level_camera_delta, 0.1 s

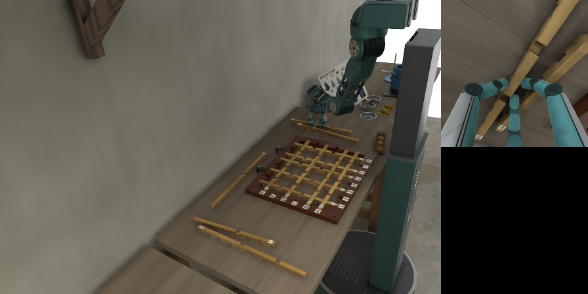R 441 1047 1836, 0 100 -1, -59 0 -80, 28, tips 0 -22 153, 19 11 153, -20 11 153. Base. Camera 1072, -6 52 85, 99 12 0

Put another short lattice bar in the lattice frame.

R500502500500500500480t500506500i495497500m506497500 B500500500
